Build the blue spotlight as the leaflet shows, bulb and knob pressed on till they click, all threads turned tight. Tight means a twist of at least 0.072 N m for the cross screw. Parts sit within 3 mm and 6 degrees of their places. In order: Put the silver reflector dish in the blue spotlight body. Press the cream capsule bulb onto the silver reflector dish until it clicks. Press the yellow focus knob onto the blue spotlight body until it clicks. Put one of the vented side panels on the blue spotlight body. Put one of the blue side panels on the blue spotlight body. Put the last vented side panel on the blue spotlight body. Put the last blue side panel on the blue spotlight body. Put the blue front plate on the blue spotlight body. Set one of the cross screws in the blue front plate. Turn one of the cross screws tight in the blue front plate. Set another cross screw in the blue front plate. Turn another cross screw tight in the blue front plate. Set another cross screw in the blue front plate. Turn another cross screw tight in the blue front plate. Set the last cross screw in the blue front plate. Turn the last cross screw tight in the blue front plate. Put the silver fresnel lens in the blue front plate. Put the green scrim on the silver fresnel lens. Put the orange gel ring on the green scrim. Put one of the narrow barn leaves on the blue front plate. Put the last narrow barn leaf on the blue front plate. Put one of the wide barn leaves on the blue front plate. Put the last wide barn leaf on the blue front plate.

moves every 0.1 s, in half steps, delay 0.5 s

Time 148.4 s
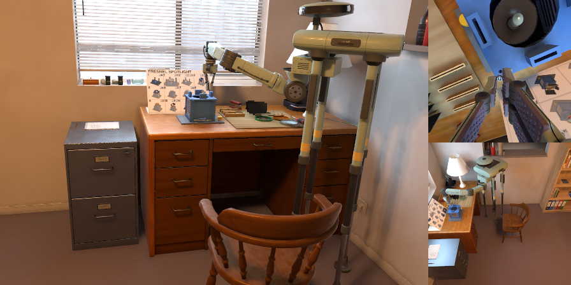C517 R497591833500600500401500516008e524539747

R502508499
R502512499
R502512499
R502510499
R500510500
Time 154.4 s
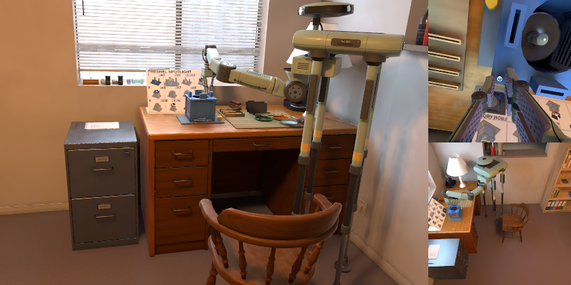C517 R497596832500600500411500455015e520555747

R499500494500384500500
R501498493500382500500
R504500494500384500500
R504500496500382500500
R505500497500384500500
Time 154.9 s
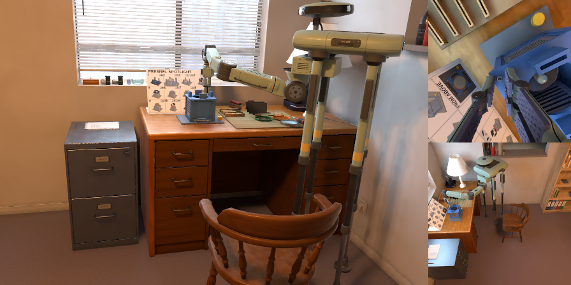C517 R496596831500600500487500401015e520553746

R505500497500386500500
R505500497500382500500
R506500499500382500500
R505500502500382500500
R506500504500382500500
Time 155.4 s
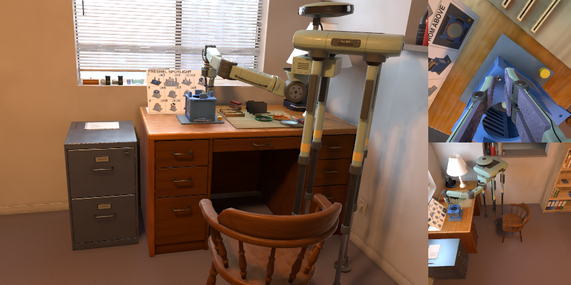C517 R496596830500600500583500444015e521550744

R504498504501382502500
R504500504500384500500
R503500505500384500500
R501500506500382500500e504490504
R501500506500382500500
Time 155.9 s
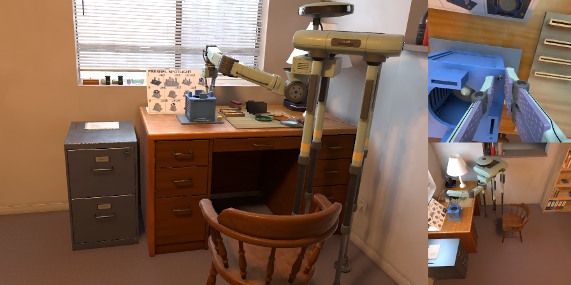C517 R498596830500600500587500549015e522545743

R499500507500382500500e504494507
R497498508500384500500e501502506
R496500506500382500500
R495502503500382500500
R495500503500382500500
